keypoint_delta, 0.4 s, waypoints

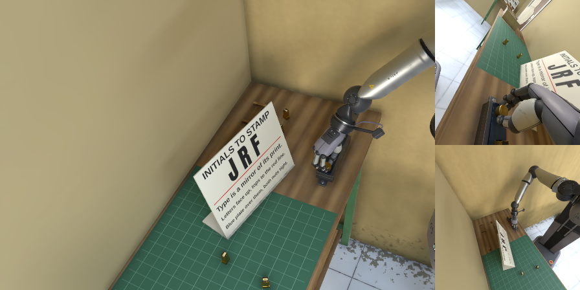R 170 977 768, 1 100 0, -85 0 -52, 13, tips 9 26 104, 21 51 105, 4 53 105, -8 35 48. Base. Camera 1023, -10 74 66, 99 13 0

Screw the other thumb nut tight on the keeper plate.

R500497501490500489507500516t510531486i497487495m500486493r500502498
